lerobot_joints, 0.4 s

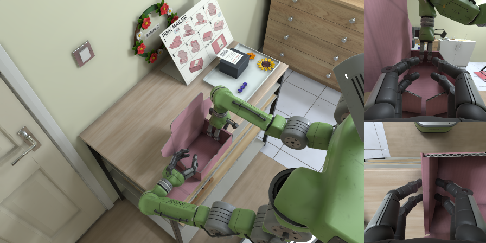R joints -10 -8 62 51 46 -129 -35, 520 -120 37, 3 1 -100, -1 100 1, 22, tips 19 -10 146, 18 28 147, -18 27 147, -18 -11 146. L joints 17 8 37 29 132 -132 32, 518 79 95, 1 -100 -5, -100 -1 0, 24, tips 19 20 147, 18 -20 146, -18 -20 147, -18 20 147. Torso joints 717. Base. Camera 71 532 1265, 41 -40 -82, -77 -63 -8
{"right_j1.pos": -9.8, "right_j2.pos": -8.5, "right_j3.pos": 62.4, "right_j4.pos": 50.6, "right_j5.pos": 46.4, "right_j6.pos": -128.5, "right_j7.pos": -34.9, "right_grip.pos": 17, "right_thumb_x.pos": 18.5, "right_thumb_y.pos": -10.4, "right_thumb_z.pos": 146.2, "right_index_x.pos": 18.4, "right_index_y.pos": 27.6, "right_index_z.pos": 147.2, "right_middle_x.pos": -18.4, "right_middle_y.pos": 27.2, "right_middle_z.pos": 147.2, "right_ring_x.pos": -18.4, "right_ring_y.pos": -10.5, "right_ring_z.pos": 146.2, "left_j1.pos": 16.9, "left_j2.pos": 8.0, "left_j3.pos": 37.2, "left_j4.pos": 29.5, "left_j5.pos": 131.5, "left_j6.pos": -132.3, "left_j7.pos": 31.8, "left_grip.pos": 19, "left_thumb_x.pos": 18.6, "left_thumb_y.pos": 20.3, "left_thumb_z.pos": 146.5, "left_index_x.pos": 18.4, "left_index_y.pos": -19.6, "left_index_z.pos": 146.4, "left_middle_x.pos": -18.4, "left_middle_y.pos": -19.9, "left_middle_z.pos": 146.6, "left_ring_x.pos": -18.4, "left_ring_y.pos": 20.0, "left_ring_z.pos": 146.7, "t1.pos": 716.8, "forward.pos": 0.0, "left.pos": 0.0, "turn_left.pos": 0.0}

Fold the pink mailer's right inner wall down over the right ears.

{"right_j1.pos": -9.7, "right_j2.pos": -8.2, "right_j3.pos": 62.2, "right_j4.pos": 50.4, "right_j5.pos": 46.3, "right_j6.pos": -128.5, "right_j7.pos": -34.9, "right_grip.pos": 0, "right_thumb_x.pos": 18.5, "right_thumb_y.pos": 16.4, "right_thumb_z.pos": 128.3, "right_index_x.pos": 18.4, "right_index_y.pos": -18.5, "right_index_z.pos": 124.5, "right_middle_x.pos": -18.4, "right_middle_y.pos": -17.6, "right_middle_z.pos": 124.4, "right_ring_x.pos": -18.4, "right_ring_y.pos": 27.5, "right_ring_z.pos": 118.2, "left_j1.pos": 16.9, "left_j2.pos": 8.9, "left_j3.pos": 35.8, "left_j4.pos": 28.5, "left_j5.pos": 131.9, "left_j6.pos": -132.6, "left_j7.pos": 30.8, "left_grip.pos": 19, "left_thumb_x.pos": 18.6, "left_thumb_y.pos": 19.6, "left_thumb_z.pos": 146.5, "left_index_x.pos": 18.4, "left_index_y.pos": -19.7, "left_index_z.pos": 146.5, "left_middle_x.pos": -18.4, "left_middle_y.pos": -19.5, "left_middle_z.pos": 146.6, "left_ring_x.pos": -18.4, "left_ring_y.pos": 20.4, "left_ring_z.pos": 146.2, "t1.pos": 716.3, "forward.pos": 0.0, "left.pos": 0.0, "turn_left.pos": 0.0}
